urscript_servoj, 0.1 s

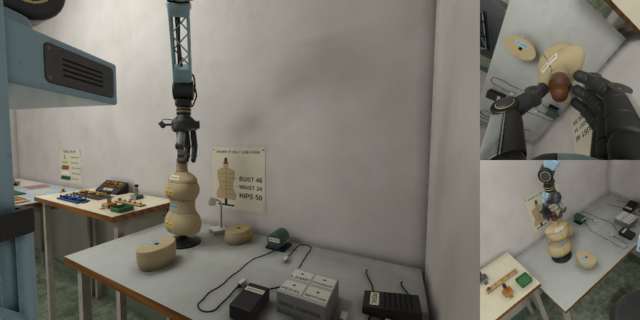R joints 17 45 21 106 -27 33 10, 703 -10 360, 0 0 -100, 98 19 0, 44, tips 0 -34 175, 30 33 178, 0 33 178, -30 34 177. Torso joints 759. Camera -273 -475 415, 97 23 -6, 23 -97 0
servoj([0.2961, 0.7913, 0.3636, 1.8572, -0.4713, 0.5807, 0.1746])
rq_move(181)
set_thumb([0.000, -0.034, 0.175])
set_index([0.030, 0.033, 0.178])
set_middle([0.000, 0.033, 0.178])
set_ring([-0.030, 0.034, 0.177])
set_torso([0.759])

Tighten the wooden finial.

servoj([0.3650, 0.8225, 0.4634, 1.8465, -0.5950, 0.6171, -0.0854])
rq_move(187)
set_thumb([0.000, -0.033, 0.175])
set_index([0.030, 0.032, 0.177])
set_ring([-0.030, 0.032, 0.178])
set_torso([0.761])
